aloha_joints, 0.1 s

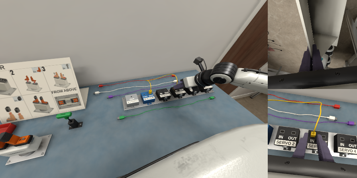R joints 104 100 -112 130 58 -58 46, 432 -434 932, 57 -7 -82, -13 -99 0, 28. L joints 71 112 -119 69 125 -83 -141, 18 616 809, -21 -49 -85, 96 5 -27, 3. Torso joints 362. Base. Head -20 46. Camera 146 -28 1332, 65 -24 -72, -34 -94 0
[1.236, 1.955, -2.077, 1.202, 2.177, -1.442, -2.464, 0.02, 1.815, 1.752, -1.954, 2.267, 1.020, -1.019, 0.798, 0.22, 0.362, 0.000, 0.000, 0.000, -0.351, 0.800]

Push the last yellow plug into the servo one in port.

[1.235, 1.954, -2.074, 1.202, 2.176, -1.444, -2.463, 0.00, 1.846, 1.747, -1.885, 2.299, 1.111, -1.118, 0.838, 0.22, 0.362, 0.000, 0.000, 0.000, -0.349, 0.799]
